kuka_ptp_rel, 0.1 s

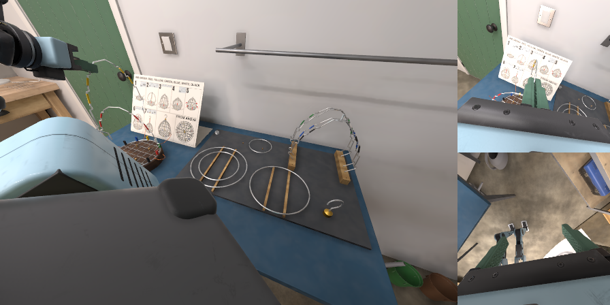R joints 145 71 -80 118 -66 114 -127, 383 -355 275, -1 0 -100, -1 -100 0, 110. L joints -41 38 131 130 80 -82 27, 150 656 377, 62 66 -42, 73 -68 1, 2. Torso joints 355. Base. Head 54 40. Camera 181 69 466, 45 62 -64, 81 -59 0

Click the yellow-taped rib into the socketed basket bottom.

L: PTP_REL {A1 2.17, A2 -2.02, A3 -2.96, A4 0.52, A5 -1.04, A6 1.51, A7 -1.77}
L: GRIP(0.0)
